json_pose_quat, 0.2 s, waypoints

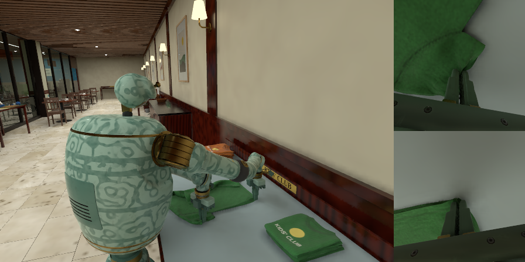R 614 -307 14, 1 -1 -100, -58 -81 0, 3. L 298 -178 15, 0 0 -100, -18 -98 0, 4. Base. Camera -481 -711 659, 79 56 -23, 57 -82 -3
{"right": {"position": [0.614, -0.307, 0.014], "rotation": [0.001, 0.952, -0.306, 0.005], "gripper": 0.003}, "left": {"position": [0.298, -0.178, 0.015], "rotation": [0.001, -0.996, 0.090, -0.001], "gripper": 0.004}, "base": [0.000, 0.000, 0.000]}

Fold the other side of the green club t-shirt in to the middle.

{"right": {"position": [0.614, -0.306, 0.016], "rotation": [0.010, 0.952, -0.306, 0.007], "gripper": 0.006}, "left": {"position": [0.300, -0.176, 0.021], "rotation": [-0.003, -0.995, 0.098, 0.003], "gripper": 0.006}}
